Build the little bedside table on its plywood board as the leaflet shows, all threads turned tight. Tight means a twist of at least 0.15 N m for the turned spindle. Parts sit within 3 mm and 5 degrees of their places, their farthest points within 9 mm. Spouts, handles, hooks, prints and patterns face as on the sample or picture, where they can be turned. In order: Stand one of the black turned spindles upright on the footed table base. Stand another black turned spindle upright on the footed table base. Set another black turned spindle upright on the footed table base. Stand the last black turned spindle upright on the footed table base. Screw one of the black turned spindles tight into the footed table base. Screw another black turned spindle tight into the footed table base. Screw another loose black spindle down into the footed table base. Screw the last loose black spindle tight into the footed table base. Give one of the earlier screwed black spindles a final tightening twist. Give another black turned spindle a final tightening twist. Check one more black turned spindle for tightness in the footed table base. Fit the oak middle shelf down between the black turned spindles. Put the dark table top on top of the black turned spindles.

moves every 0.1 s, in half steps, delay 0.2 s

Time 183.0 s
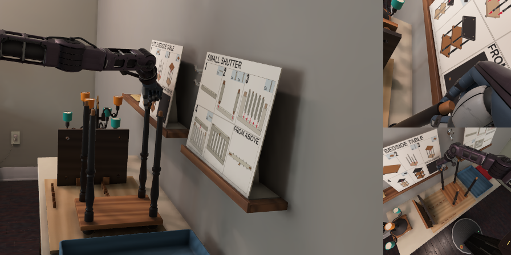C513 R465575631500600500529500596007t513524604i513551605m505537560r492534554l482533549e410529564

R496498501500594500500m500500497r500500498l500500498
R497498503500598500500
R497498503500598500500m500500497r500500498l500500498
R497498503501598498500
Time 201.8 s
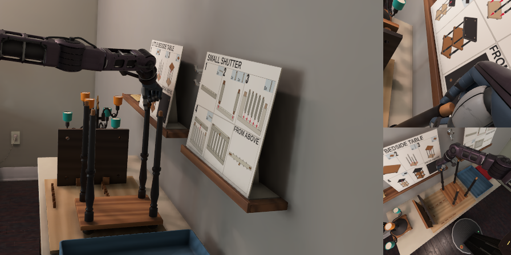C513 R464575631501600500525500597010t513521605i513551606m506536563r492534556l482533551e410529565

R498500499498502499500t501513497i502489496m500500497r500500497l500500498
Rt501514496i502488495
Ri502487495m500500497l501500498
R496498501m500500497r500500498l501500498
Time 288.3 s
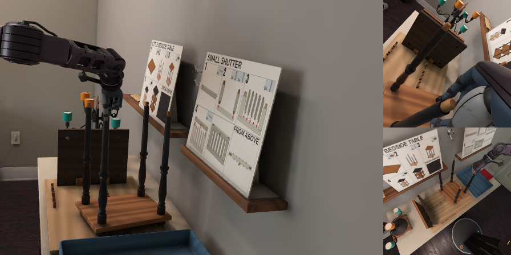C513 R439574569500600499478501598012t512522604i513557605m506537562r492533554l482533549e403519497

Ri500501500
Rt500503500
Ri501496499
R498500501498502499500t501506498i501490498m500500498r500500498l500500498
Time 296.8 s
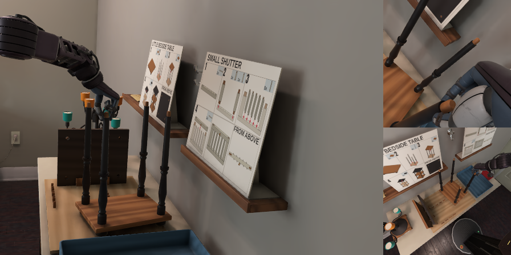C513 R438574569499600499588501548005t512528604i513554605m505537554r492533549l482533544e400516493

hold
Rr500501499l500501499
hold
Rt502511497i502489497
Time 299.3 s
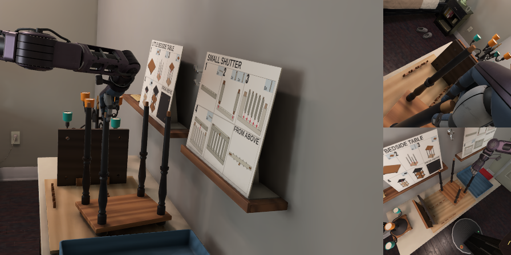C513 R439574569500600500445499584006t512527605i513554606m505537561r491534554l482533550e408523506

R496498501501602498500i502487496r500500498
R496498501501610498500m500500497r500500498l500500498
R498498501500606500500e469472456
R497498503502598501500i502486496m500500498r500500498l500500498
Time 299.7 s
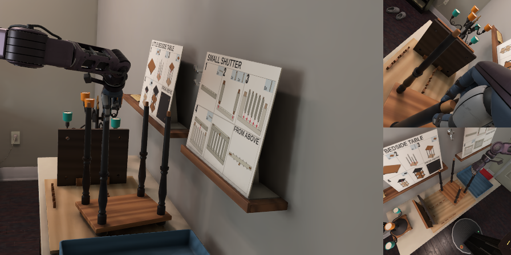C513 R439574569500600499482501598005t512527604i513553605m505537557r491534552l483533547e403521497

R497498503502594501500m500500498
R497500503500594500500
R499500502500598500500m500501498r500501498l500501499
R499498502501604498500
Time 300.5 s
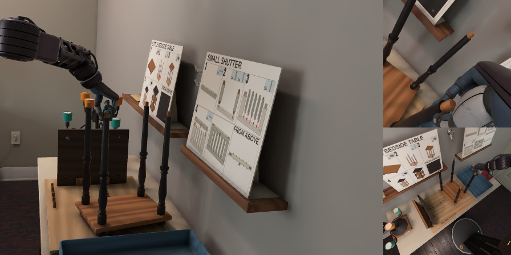C513 R438574569499600500592501539005t512528604i514554606m505538553r492535548l482534544e402517495

R498498499500440500500t500497500i501505500
R496500499500404500500t500494500i500507500m500500502r500500501l500500501
R496500499500396500500t500493500i499504500m500500505r500500502l500500501e470488458
R498498501500400500500t501496500m500500505r500501504l500501503
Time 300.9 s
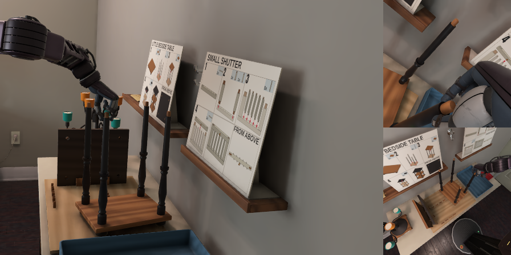C513 R439574570499600500595501531009t512525605i514556606m505537554r492534549l482533544e403516497

R499496504502406501500i499499500m500500505l500500503
R501498504502410501500m500500504r500499503l501500502
R501498502502410499500m500500502r500499502l500500501
R499498502501400498500m500500502r500500502l500500501e519540522
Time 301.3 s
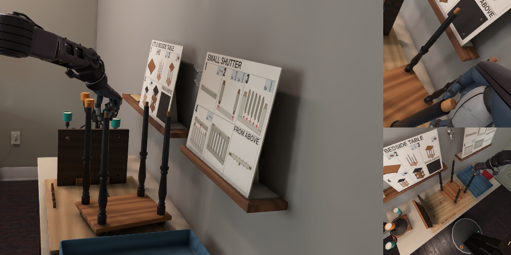C513 R438575569499600499555502584016t512519605i513560606m505537559r492534552l481534547e399514491

R496498501501390498500t500506500i500493500l500499503
R495500503502384501500
R497498503502392501500t500506500i500493500r500500501e542516572
R497498503502428501500t500506499i500498499
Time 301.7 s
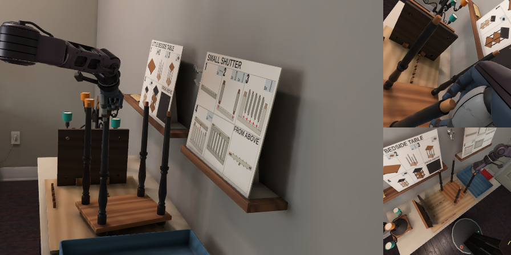C513 R439574569500600499493501600014t513520605i512558606m506536562r492534555l482533549e402520496

Rt500506500
Rt500504499i501493498
Rt500508497i502487497m500500498r500500498l501501498
R496500501498502499500t501512495i503482495m500500497
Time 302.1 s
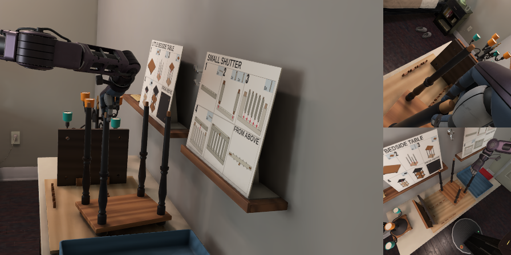C513 R439574570500600501445499584007t513526605i512555606m506537562r492534556l482532550e408522505

R497500503498512499500t502513496r500500497
R498498501498552499500m500500497l501500498
R498498499498590499500t502514496i502486495m500500497r500500498e466486435
R496498499501608498500r500500498l500500498
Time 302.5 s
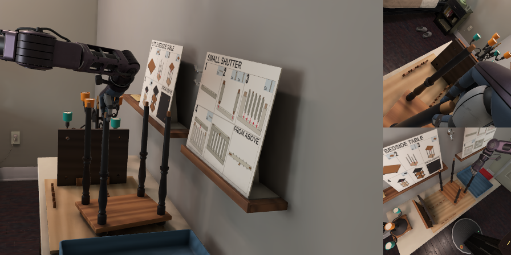C513 R439574570500600500447500585006t512526604i513552606m506537560r492534554l482533549e407522505

R496500499501610498500m500500497r500500498l500500498
R498500501502604499500e472474461
R498500501502598501500t503513496i503484495m500500497r500500498l500500498
R496500501502594501500
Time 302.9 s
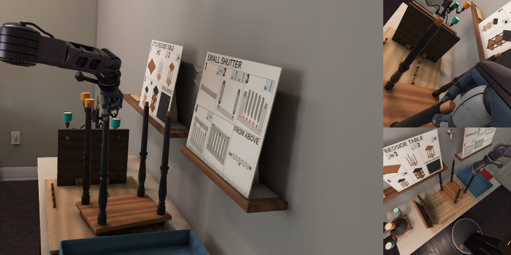C513 R439574569500600499508501600005t512527604i513553606m506537557r492534551l482533546e401519494

R498500501500594500500
R498498501501600498500m500501499r500501498l500501499
R498498501501606498500
R497498503501610498500e535498553
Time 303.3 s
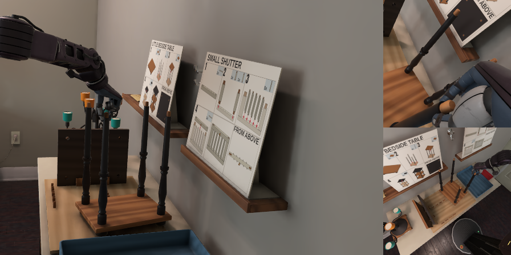C513 R439574569499600499567501575005t512527604i514553606m506537554r492533549l482533545e399516491

R499498504501578498500
R498498501499538498500r499501499l500501499
R498498501498510499500
hold
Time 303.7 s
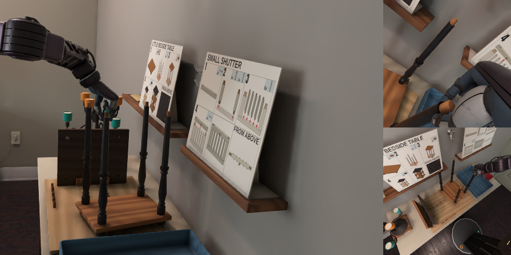C513 R439574570500600501598500519006t512526605i514552606m506538553r492534548l482534544e404517499

hold
R498500501500498500500t502508498i500492498
R498500501500490500500t500501500i500499500
R498500501500454500500t500498500i500502500
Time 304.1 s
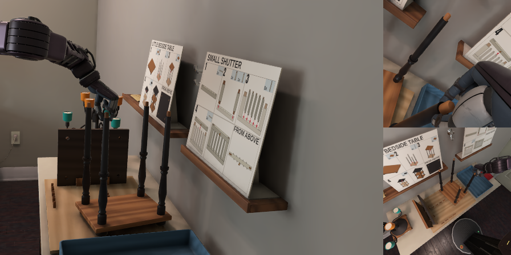C513 R439574570500600500599500514006t512526605i514552606m506538553r491535547l482535543e405516500

R496500501500414500500t500496500i500504500
R496500499500396500500t500493499i500507499m500500502r500500501l500500501e466492451
R496500499500396500500t500495500i499507499m500499505r500500503l500498502
R498498501500402500500i499503500m500499506r501498504l501498505
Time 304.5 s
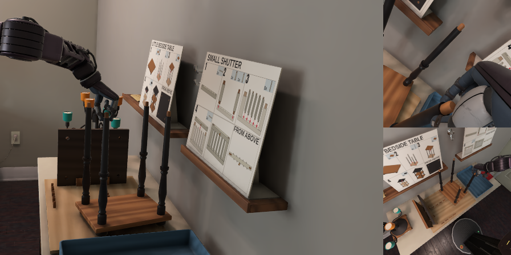C513 R439575570499600500591501541010t512524605i514555606m506538553r491535547l482535543e402517495

R499498502500406500500i499500500m500499506r500499505l500499503
R501496502502406499500t501501500l500500502
R499498502502400499500r500500503l500500501e517536519
R498500501502390501500t500506500i500494500m499500502r500500503l501499503
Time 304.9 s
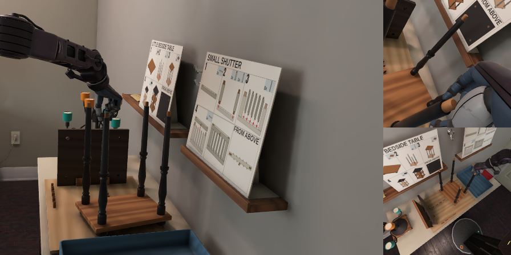C513 R438575569499600499546502589017t512519605i513560606m506536559r492534551l482533547e399515492

R497500503502382501500
R496498505502386501500t500505500i500494500
R496498505500422500500t500505500i500499500e530506556
R496498501500464500500t500505500
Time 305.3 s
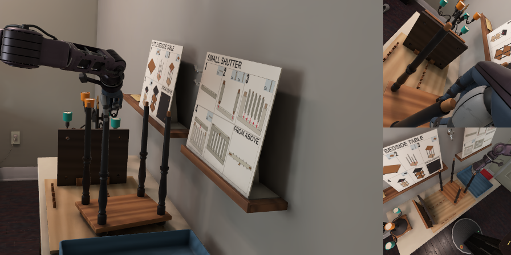C513 R439575569500600500477500597011t513523605i512557606m505536562r492534555l482533549e404522498

R496498499t500502499i501495499
R494500498501502498500t500507497i501489497m500500499r500500499l500501499
Rt501511496i502485496m500500497r500500497l501500498
R498498501498508499500t502513496i502485495
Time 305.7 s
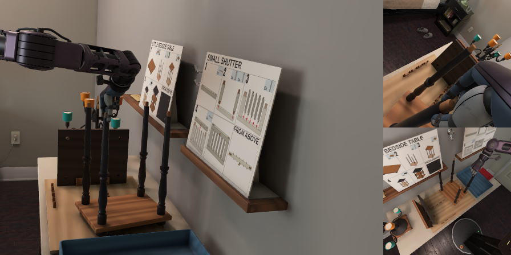C513 R439574569500600500445499583007t512526605i513555606m505536562r492534555l482532550e408523506

R498498501498542499500t502513496m500500497l501500498
R498498499498582499500m500500497r500500498l500500498
R496498499500608500500t502514496r500500498l500500498
R496498499501610498500m500500497r500500498l500500498
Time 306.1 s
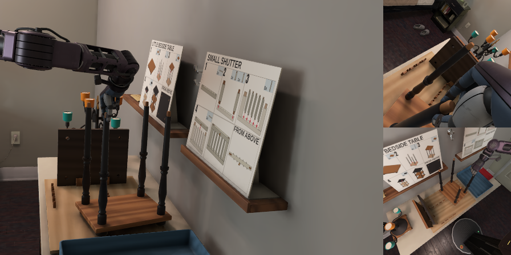C513 R439575570500600499453500588006t512526604i513552605m505536559r492534553l483533548e407522504

R498500501501606498500
R498498501501598498500t502512496m500500497r500500498l500501498e478466473
R497498503502594501500
R497498503502596501500
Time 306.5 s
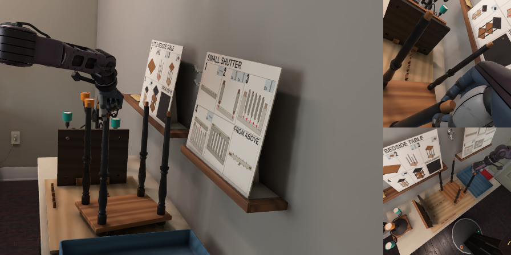C513 R439575569500600499522501597005t512527604i513553605m505536556r492534551l482533545e400520492

R499498502502602501500m500501499r500501498l500501499
R499498502501610498500
R499498504501612498500t502510497i502488496
R499498504501582498500t501504499i501495499r500500501
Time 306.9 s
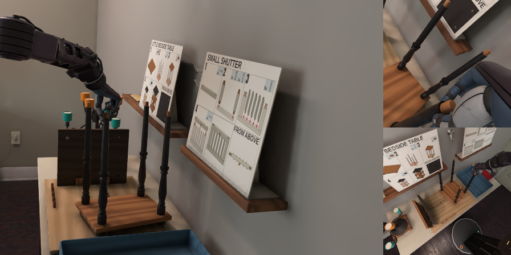C513 R439575569499600499576501565005t512527604i513553605m505537554r492534549l482534544e399516492

R499498502501536498500t500499500i500501500m500499501l500499501
R498498499500474500500t500498500i500503500r500499501e488492482
R496498499500422500500t500496500i499505500
R496498499500396500500t501495500i500506500m500500502r500500502l500500501
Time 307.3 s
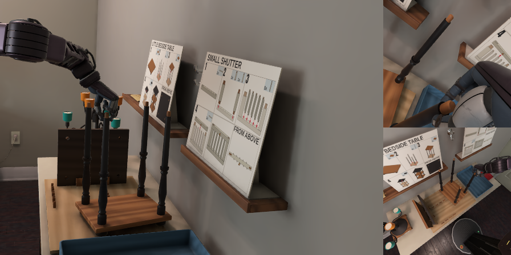C513 R439575570500600500599500516007t512525604i513553606m505537554r492534549l482534544e404518499

R496500499500394500500i500504500r500500503l501499502
R497498503500400500500m500500505l501499504
R501498504502404501500m500500505r500499503
R501496504502406499500m500500505r500500502l500500503
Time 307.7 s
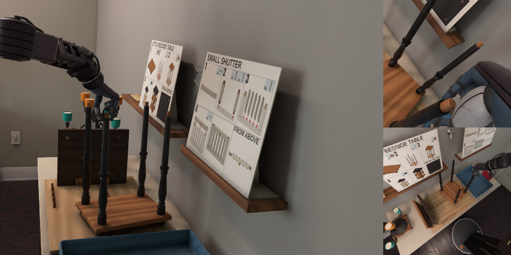C513 R438575569499600499574501568015t512520604i513559605m505536556r492534550l482533545e399517492

R501498502502400499500m500500502r500500502l500500502
R498498501500392500500t500502500i500497500m500501502r500501502l500500502
R498498501502386501500t500505500i500494500
R497498503502382501500
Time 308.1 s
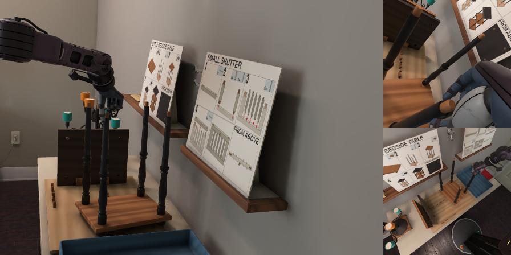C513 R439575569500600499518501598016t513519604i513560605m505536561r492533554l482533549e400518493

R496500505502414501500t500504500i500494500m500500501
R495500503500456500500t500504500i500499500
hold
Rt500503499i501495499
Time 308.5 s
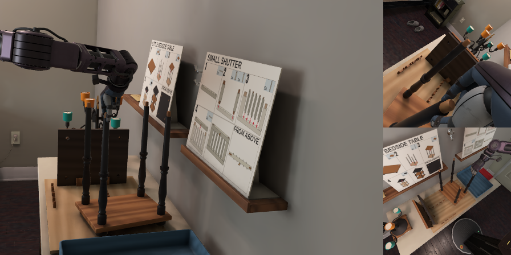C513 R439575570500600500449499586009t513524604i513555606m505537562r492534555l482533550e407523505

R496498499501502498500t501507498i502489497m500500498r500500499l500501498
R497498503500504500500t501511496i502484495m500500497r500500497l501500498
R497498503498534499500t501512496l501500498
R498498501498576499500t501513496m500500497l501500498
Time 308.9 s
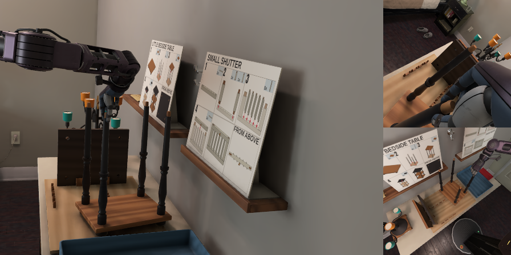C513 R439574569500600500445500584007t513526604i513554606m505537562r492534555l482533550e408523505

R498498499501604498500r500500498l500500498
R498498499501610498500m500500497r500500498l500500498
R499500502500606500500r500500498l500500498e469468456
R499498502500600500500
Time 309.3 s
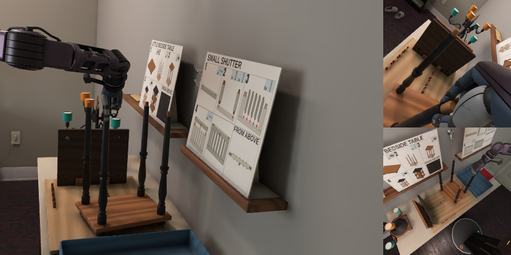C513 R439575569500600499483501599006t512526604i513552605m505537558r492534552l483533547e403522497

R498498501502594499500m500500498r499500498l500500498
R498500501501596498500
R499498502501600498500
R499498502500606500500t503512496m500500498r500501499l500501499
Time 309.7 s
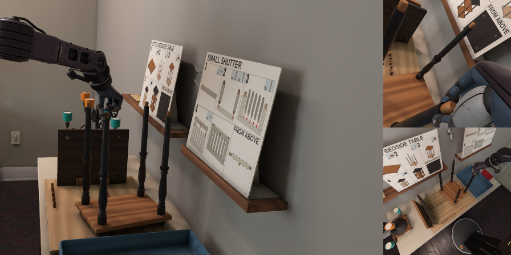C513 R439575570500600499549501587006t512526604i513552605m505537556r492534550l482533545e399517491

R499498502501612498500
R499498502501590498500e531494546
R499498502501550498500
Rm500501499r500501499l500501499
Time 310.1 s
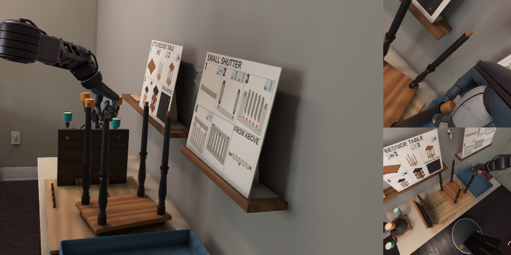C513 R439575570499600499593501536006t513526604i513553605m505537554r492534548l482534544e402518496

hold
R498498499500500500500
Rt501509497i502491497
R496498501t500503499i500497499
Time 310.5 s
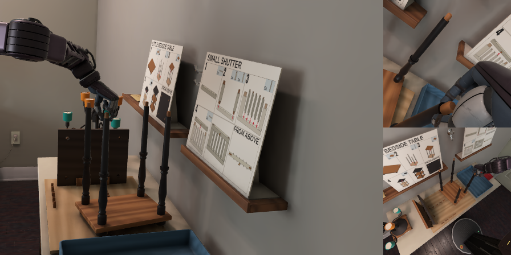C513 R439575570500600500599500515006t513526604i513552605m505538553r492535547l482535543e405517500

R496498501500488500500t500499500i500501500e493490488
R496500501500448500500t500497500i499503500
R496500499500410500500t500495500i500506500m500499501r500500501l500499501
R496500499500396500500t500494500i500506500m500498503l500499503e469494456
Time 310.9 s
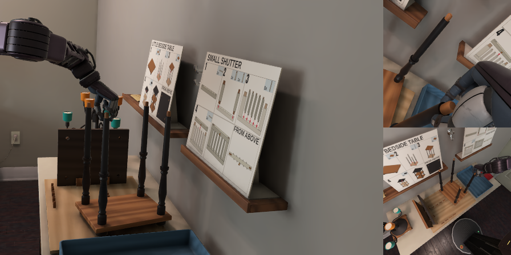C513 R439575570500600500599500517008t513525604i513553605m505538553r492535547l482535543e404517500

R496498499500398500500t500497500i500504500m500498506r500499505
R498498501500402500500i500501500m500499506r500499504l501499505
R499498504502406501500m500500505l500500503
R501498502502406499500m500501504r500500502l500500502
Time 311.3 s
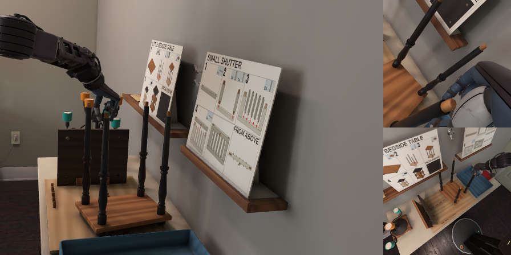C513 R438575569499600499570501572016t513519604i513559605m506536556r492535549l481534545e399515492

R499498502502398499500m500500502l500500501e519544520
R498498501502390501500t500504500i500495500m500501502r500499503l501499502
R495500503502384501500
R496498505502388501500i500494500e543514575
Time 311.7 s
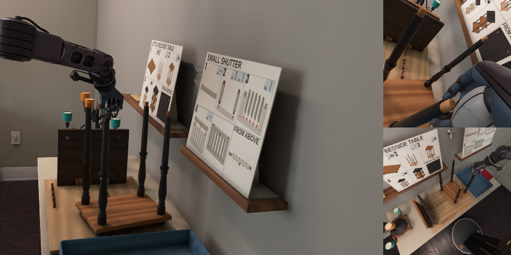C513 R439575569500600499513501599016t513519604i513559605m506536561r492534553l482533548e401518493

R496498505500426500500t500503501i500498500r500500501
Rt500503501
Rt500504500i500501500
Rt500503499i501495499
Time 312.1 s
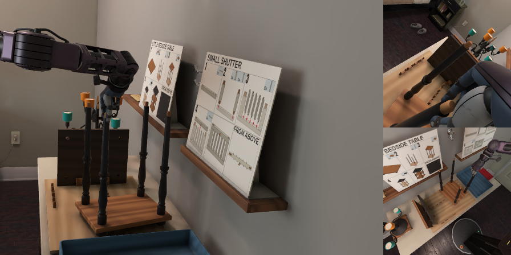C513 R439575570499600500447499585010t513523604i513554606m506537562r492533555l482533550e407523505

R496500499501502498500t500507497i501490497m500500498r500500499l500500499
R497500503501510498500t501511496i502485495m500500497r500500497l500500498
R498500501500542500500t501512496l501500498
R498498499498578499500m500500497l501500498
